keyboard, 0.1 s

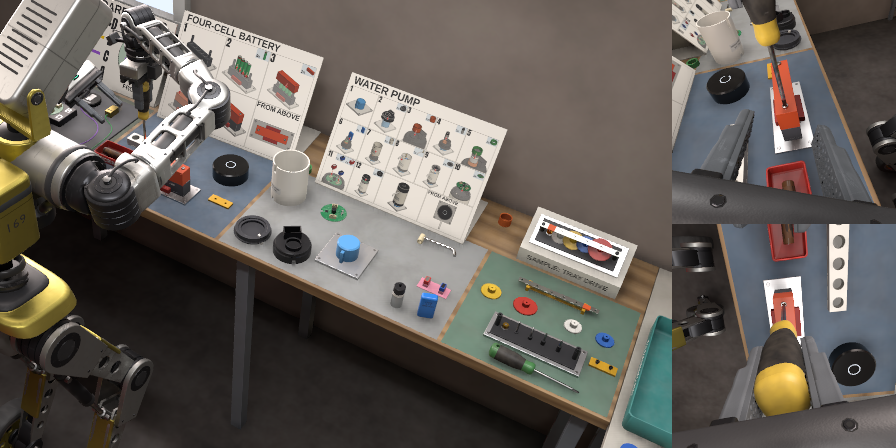R -336 1141 1653, 0 100 0, 35 0 94, 29. L -432 1215 1702, 79 42 -44, -59 37 -71, 50. Base. Camera 1381, 7 67 74, 99 -11 0

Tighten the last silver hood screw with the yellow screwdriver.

R> s1 e13 x29
